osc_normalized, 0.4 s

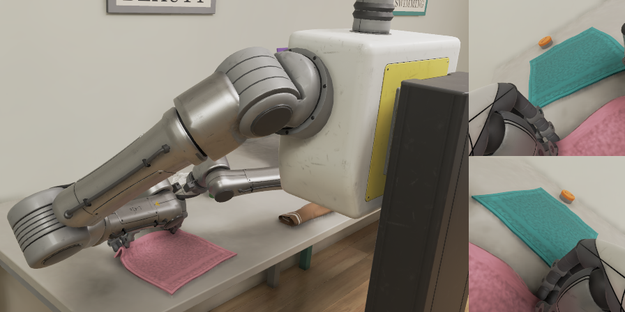R 601 -39 17, -4 7 -100, 99 17 -3, 2, tips 18 46 130, 24 64 134, 7 65 134, -11 64 131. L 567 134 43, 4 -8 -100, -99 -12 -3, 0, tips 19 -50 131, 25 -63 136, 5 -60 135, -11 -54 131. Base. Camera -419 802 667, 66 -69 -31, -71 -70 7

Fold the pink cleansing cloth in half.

[-0.016, -0.003, -0.001, 0.000, 0.000, 0.000, 1.00, 0.008, 0.052, -0.019, -0.003, -0.036, -0.009, 0.001, -0.018, -0.004, 0.000, -0.009, 0.000, 0.000, 0.000, 0.000, 0.000, 0.000, 0.000, 1.00, 0.000, 0.000, 0.000, 0.000, 0.000, 0.000, 0.000, 0.000, 0.000, 0.000, 0.000, 0.000, 0.000, 0.000, 0.000]
